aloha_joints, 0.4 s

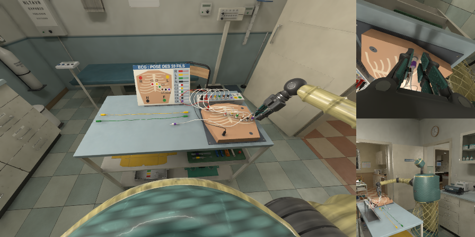R joints 151 91 26 102 -70 -80 -77, 591 -601 899, 4 38 -93, -100 8 -2, 21. Torso joints 604. Base. Head -8 47. Camera 130 -18 1453, 68 -9 -73, -14 -99 0
[2.635, 1.584, 0.448, 1.775, -1.224, -1.402, -1.340, 0.19, 0.604, 0.000, 0.000, 0.000, -0.137, 0.820]

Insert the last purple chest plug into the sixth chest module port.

[2.709, 1.574, 0.545, 1.810, -1.267, -1.550, -1.183, 0.19, 0.604, 0.000, 0.000, 0.000, -0.138, 0.820]
